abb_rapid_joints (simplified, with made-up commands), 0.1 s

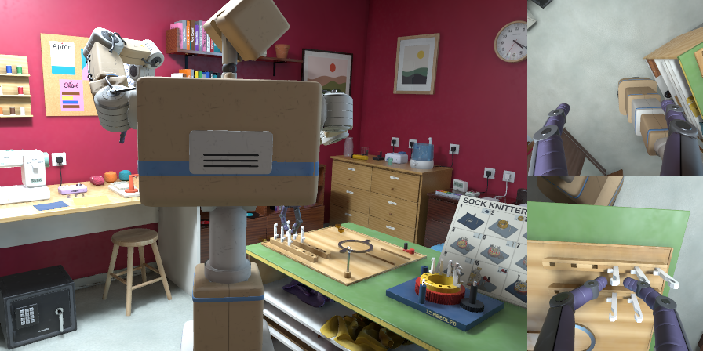R joints 79 20 -111 62 -63 2 104, 452 -255 872, 0 0 -100, 86 51 0, 22, tips 0 -19 146, 0 19 146. L joints 129 20 -125 73 -84 40 -136, 454 281 1205, 0 0 -100, 0 -100 0, 126, tips 0 75 146, 0 -74 147. Torso joints 618. Base. Camera -1109 48 1380, 97 -12 -19, -12 -99 2
T_ROB_R: MoveAbsJ [79.2,19.9,-111.1,61.9,-63.0,1.9,103.7], v10, fine, tool0;
T_ROB_R: g_MoveTo 22.0;
T_ROB_R: Set_thumb [0.0,-19.4,145.8];
T_ROB_R: Set_index [0.0,19.2,146.4];
T_ROB_L: MoveAbsJ [129.1,20.1,-124.8,73.2,-83.5,39.8,-135.9], v10, fine, tool0;
T_ROB_L: g_MoveTo 126.1;
T_ROB_L: Set_thumb [0.0,74.6,146.0];
T_ROB_L: Set_index [0.0,-74.1,146.5];
Set_torso [618.5];
Set_base [0.0,0.0,0.0];

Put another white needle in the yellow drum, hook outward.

T_ROB_R: MoveAbsJ [79.9,19.6,-113.3,62.5,-61.4,2.8,105.0], v100, fine, tool0;
T_ROB_R: g_MoveTo 13.6;
T_ROB_R: Set_thumb [0.0,-15.4,145.9];
T_ROB_R: Set_index [0.0,14.2,146.4];
T_ROB_L: MoveAbsJ [129.2,20.1,-124.8,73.2,-83.6,39.8,-136.0], v10, fine, tool0;
